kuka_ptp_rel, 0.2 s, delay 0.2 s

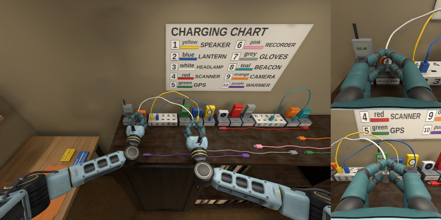R joints 30 42 -75 114 127 69 8, 530 -128 111, 100 0 0, 0 -100 0, 0, tips 19 -3 131, 19 6 132, -19 13 131, -19 -14 130. L joints 39 34 -77 87 124 58 22, 622 144 73, 100 0 4, 0 -100 -1, 0, tips 19 2 131, 19 -7 132, -19 -6 130, -19 16 130. Torso joints 871. Base. Head 0 43. Camera 127 -1 577, 73 0 -68, 0 -100 0

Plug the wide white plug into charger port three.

R: PTP_REL {A1 -0.24, A2 0.25, A3 -0.12, A4 0.48, A5 -0.37, A6 0.31, A7 0.05}
L: PTP_REL {A1 0.96, A2 1.18, A3 -0.90, A4 2.64, A5 1.59, A6 1.30, A7 -1.29}
SET_torso({t1 0.8})
